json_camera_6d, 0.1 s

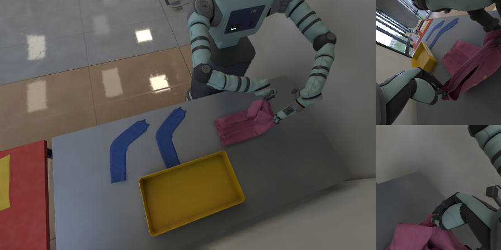R 442 -152 991, 3 37 93, 96 -27 8, 0, tips 15 37 102, 17 49 105, 3 47 104. L 483 -21 937, 8 51 86, 91 -38 14, 0, tips 15 -37 103, 18 -50 106, 3 -41 103. Base. Camera 998, 4 -39 -92
{"right": {"position": [0.442, -0.152, 0.991], "rotation": [-0.283, -0.888, 0.361, 0.959, -0.274, 0.077], "gripper": 0.000, "thumb": [0.015, 0.037, 0.102], "index": [0.017, 0.049, 0.105], "middle": [0.003, 0.047, 0.104]}, "left": {"position": [0.483, -0.021, 0.937], "rotation": [-0.396, -0.772, 0.497, 0.915, -0.378, 0.143], "gripper": 0.000, "thumb": [0.015, -0.037, 0.103], "index": [0.018, -0.050, 0.106], "middle": [0.003, -0.041, 0.103]}, "base": [0.000, 0.000, 0.000]}

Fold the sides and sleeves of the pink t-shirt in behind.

{"right": {"position": [0.460, -0.151, 1.007], "rotation": [-0.284, -0.887, 0.365, 0.959, -0.263, 0.105], "gripper": 0.000, "thumb": [0.016, 0.060, 0.089], "index": [0.016, 0.028, 0.095], "middle": [0.004, 0.038, 0.100]}, "left": {"position": [0.502, -0.020, 0.953], "rotation": [-0.393, -0.773, 0.497, 0.918, -0.359, 0.169], "gripper": 0.000, "thumb": [0.017, -0.061, 0.089], "index": [0.016, -0.027, 0.095], "middle": [0.004, -0.036, 0.100]}, "base": [0.000, 0.000, 0.000]}
